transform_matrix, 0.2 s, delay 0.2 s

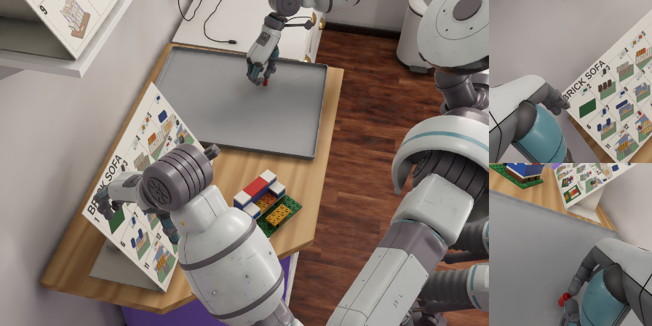R 719 -162 33, -1 0 -100, 24 97 0, 0, tips 25 41 133, 27 69 135, 9 54 84. L 578 605 303, 0 0 -100, -100 0 0, 119, tips 21 14 152, 30 -130 154, 6 -130 154. Base. Camera 107 1064 1183, 32 -58 -75, -87 -49 1
right matrix: -0.970 0.245 -0.008 0.719 0.245 0.970 0.004 -0.162 0.009 0.001 -1.000 0.033; gripper: 0.000; thumb: 0.025 0.041 0.133; index: 0.027 0.069 0.135; middle: 0.009 0.054 0.084
left matrix: 0.000 -1.000 0.000 0.578 -1.000 0.000 0.000 0.605 0.000 0.000 -1.000 0.303; gripper: 0.119; thumb: 0.021 0.014 0.152; index: 0.030 -0.130 0.154; middle: 0.006 -0.130 0.154
base: 0.000 0.000 0.000

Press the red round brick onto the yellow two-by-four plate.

right matrix: -0.970 0.245 -0.010 0.719 0.245 0.970 0.003 -0.162 0.010 0.001 -1.000 0.052; thumb: 0.024 0.043 0.132; index: 0.028 0.065 0.134; middle: 0.009 0.055 0.081
left matrix: 0.000 -1.000 0.000 0.579 -1.000 0.000 -0.001 0.605 0.001 0.000 -1.000 0.302
